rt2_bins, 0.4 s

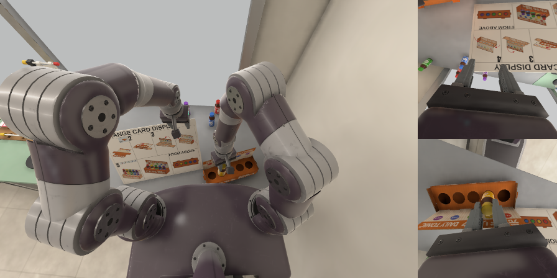R 269 -78 153, -12 -5 -99, -37 93 0, 25. L 393 100 315, 21 -2 -98, 5 100 -1, 54. Base. Camera 8 -3 864, 50 -2 -87, -4 -100 0

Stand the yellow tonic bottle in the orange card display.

0 128 128 97 129 127 128 152 129 128 128 128 128 128 108 128 128 128
